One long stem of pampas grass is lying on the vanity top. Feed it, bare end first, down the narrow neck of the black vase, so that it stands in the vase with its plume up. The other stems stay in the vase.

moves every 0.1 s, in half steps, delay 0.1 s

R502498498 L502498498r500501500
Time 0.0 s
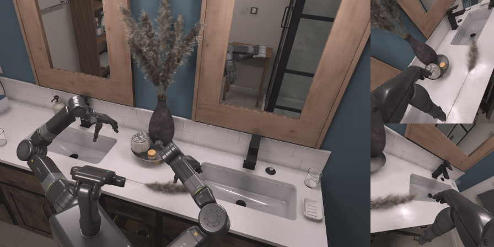C535 R518729475500600500573500568096t515488623i521606624m504606625r487607622l472604602e540694390 L419715521500600500427500432096t515512623i521394624m504394625r487393622l472396602e345717488

L504500497500502500500t500494501i500506501m500506500r500506500l500504502
L505506497500506500500t500489501i500511501m500512500r500512500l500509504
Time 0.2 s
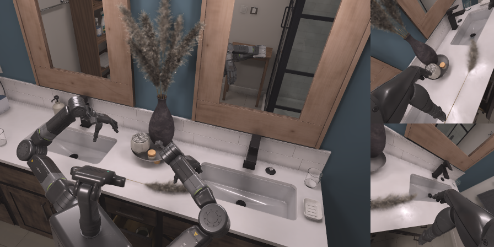C535 R518729475500600500573500568096t515488623i521606624m504606625r487607622l472604602e540694390 L419715521500600500426500433096t515509624i521398625m504397625r487397622l472398604e345717488

L511518496500512500500t500488501i500512501m500512500r500512500
L517532494500520500500t500487500i500512500m500512500r500512500
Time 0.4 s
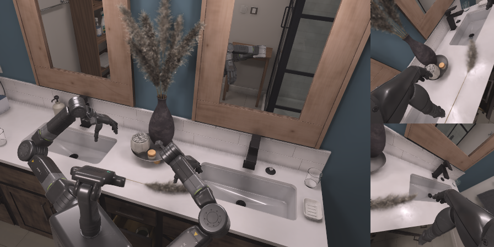C535 R518729475500600500573500568096t515488623i521606624m504606625r487607622l472604602e540694390 L420717521500600500424500435082t515502624i521405626m504404625r487404622l472403606e346720490

L527544492500530500500t500488500i500511500m500512500r500512500l501506503e552594555
L535556491500540500500t500488500i500511500m500512500r500512500l501510503e561598551
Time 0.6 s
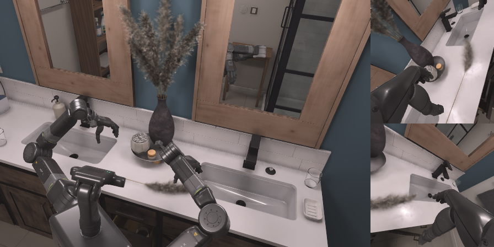C535 R518729475500600500573500568096t515488623i521606624m504606625r487607622l472604602e540694390 L422721520500600500418500443068t515494624i521412626m504411625r488411622l472405607e351729495

L541568490500546502500t500488500i500511500m500512500r500512500l501512502e543590530
L543570489500550502500t500494500i500502500m500501500r500505500l500509501e522562510
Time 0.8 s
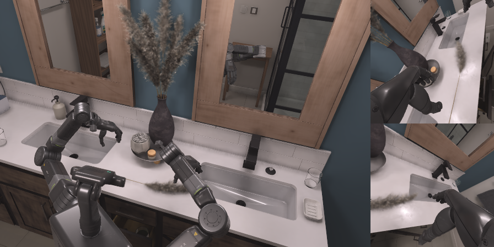C535 R518729475500600500573500568096t515488623i521606624m504606625r487607622l472604602e540694390 L428731519500600500408500462050t515486624i521421626m504420625r488421622l473416609e356739499

R499498496 L544570487500552500500t501482497i500508499m500504499r500504500l500507500e513546502
L546568486500552500500t500499500i500503500m500503500r500502500l500503500e515540503
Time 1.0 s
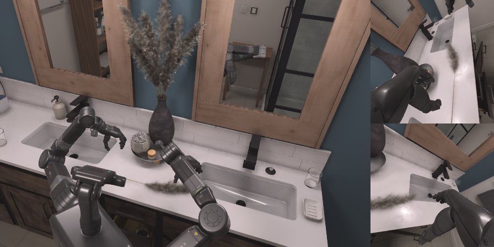C535 R518729475500600500573500568096t515488623i521606624m504606625r487607622l472604602e540694390 L431736519499600500403499476047t515482624i521421625m504419625r488421622l473418609e357743499

L548564486500552500500t500494499i500506499l500503500e522534508
L551560490500554498500t501483496i500512498m500508499e531530512
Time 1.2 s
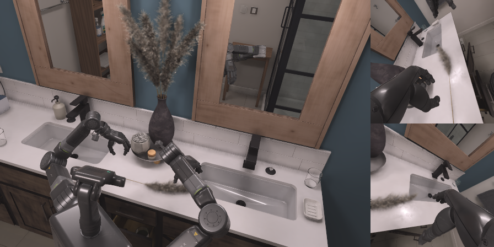C535 R518729475500600500573500568096t515488623i521606624m504606625r487607622l472604602e540694390 L437745517499600500400499500039t515478624i521426625m504423625r488423622l473421609e359747500

L553558489500554498500t500504501i500499500m500501500
L553556489500552500500
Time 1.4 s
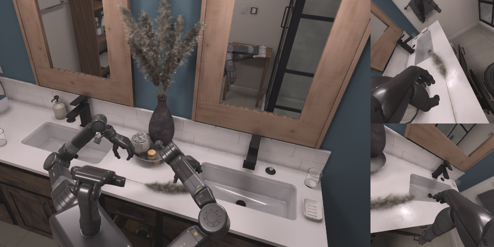C535 R518729475500600500573500568096t515488623i521606624m504606625r487607622l472604602e540694390 L442750516500600499401500515025t516469622i521431624m504427625r488423622l473421609e363750501

L553550489502552500500
L555546489502552498500
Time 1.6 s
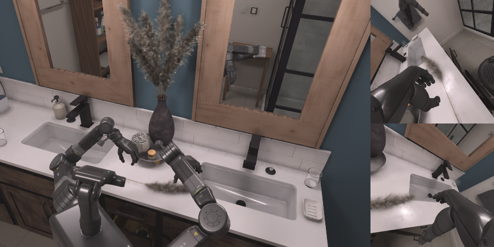C535 R518729475500600500573500568096t515488623i521606624m504606625r487607622l472604602e540694390 L449757515500600500407500538043t515482625i521424625m504424625r488423622l473421609e370754504

L557544488500554500500t500501500e571528520
L557540490500552500500e565508519
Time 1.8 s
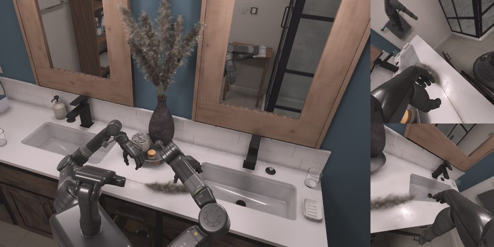C535 R518729475500600500573500568096t515488623i521606624m504606625r487607622l472604602e540694390 L455762514499600500417500555044t515482625i521424625m504424625r488423622l473421609e378757506

L559538490500552500500e561496518
L559536490502554498500e563490518
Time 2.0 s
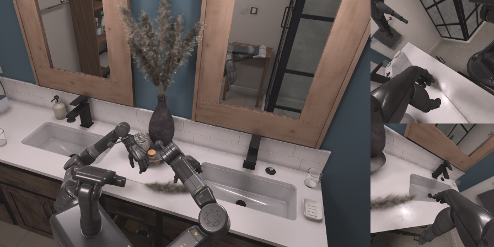C535 R518729475500600500573500568096t515488623i521606624m504606625r487607622l472604602e540694390 L461766514499600500429500570044t515482625i521424625m504424625r488423622l473421609e384757508

L559532490502554498500e569488517
L559528490500552500500e573484516
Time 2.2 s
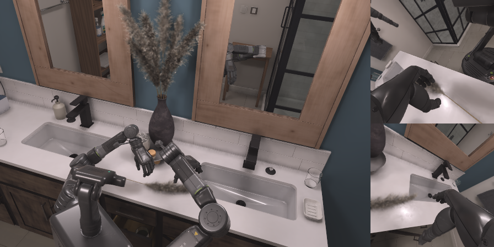C535 R518729475500600500573500568096t515488623i521606624m504606625r487607622l472604602e540694390 L468770513500600500444500583044t515482625i521424625m504424625r488423622l473421609e392756510

L561526490500552500500e578478513
L563524491500552500500e584474509
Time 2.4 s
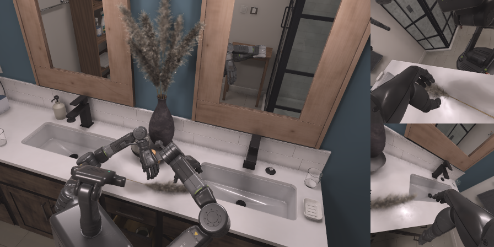C535 R518729475500600500573500568096t515488623i521606624m504606625r487607622l472604602e540694390 L474773512500600499461500592044t515482625i521424625m504424625r488423622l473421609e400754511

L565518491502552498500e587468505
L565518491502552498500e590466500
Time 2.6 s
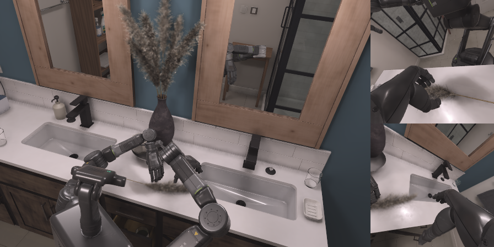C535 R518729475500600500573500568096t515488623i521606624m504606625r487607622l472604602e540694390 L481775511500600500479500598044t515482625i521424625m504424625r488423622l473421609e409750512

L563514491502550500500e593460495
L560512492500548500500e589460488
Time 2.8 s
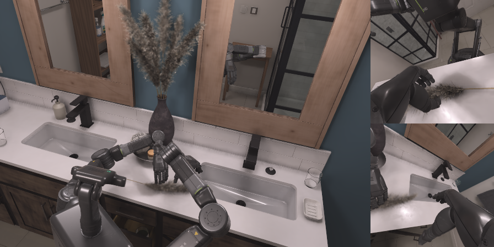C535 R518729475500600500573500568096t515488623i521606624m504606625r487607622l472604602e540694390 L486777511500600500493500600044t515482625i521424625m504424625r488423622l473421609e419746511

L551514492500540498500e579464486
L541524492502532498500e564476485
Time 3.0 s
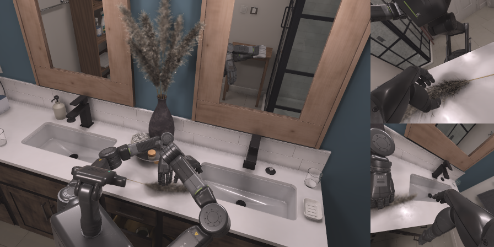C535 R518729475500600500573500568096t515488623i521606624m504606625r487607622l472604602e540694390 L493779510500600499511501599044t515482625i521424625m504424625r488423622l473421609e428742510

L527528494502520500500e542486487
L512524498502510500500e523494493
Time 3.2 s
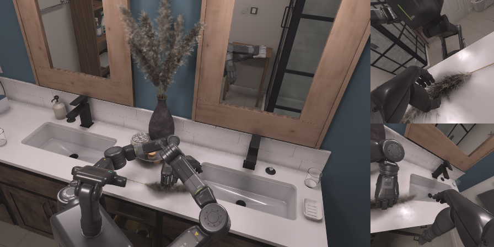C535 R518729475500600500573500568096t515488623i521606624m504606625r487607622l472604602e540694390 L495782510500600500518500598044t515482625i521424625m504424625r488423622l473421609e432741508

L504514499e507498496
L500506498
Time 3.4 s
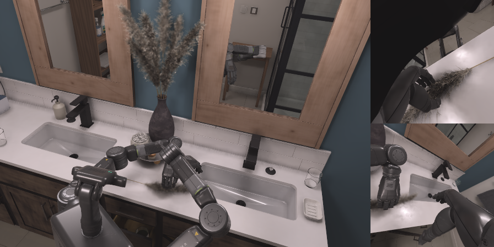C535 R518729475500600500573500568096t515488623i521606624m504606625r487607622l472604602e540694390 L496784510500600500518500598044t515482625i521424625m504424625r488423622l473421609e433740508

L499500496
hold
